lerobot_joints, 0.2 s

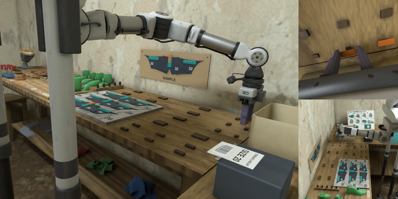R joints 9 97 108 76 78 74 -164, 671 -429 39, 1 0 -100, 99 -15 1, 39. Torso joints 636. Base. Camera -149 -526 280, 82 52 -24, 54 -84 6
{"j1.pos": 8.9, "j2.pos": 97.5, "j3.pos": 108.2, "j4.pos": 76.4, "j5.pos": 78.4, "j6.pos": 74.5, "j7.pos": -163.8, "grip.pos": 35, "t1.pos": 636.4, "forward.pos": 0.0, "left.pos": 0.0, "turn_left.pos": 0.0}

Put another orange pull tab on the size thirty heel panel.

{"j1.pos": 2.8, "j2.pos": 100.0, "j3.pos": 105.5, "j4.pos": 83.0, "j5.pos": 78.1, "j6.pos": 76.3, "j7.pos": -164.3, "grip.pos": 26, "t1.pos": 636.9, "forward.pos": -0.1, "left.pos": 0.2, "turn_left.pos": 0.0}
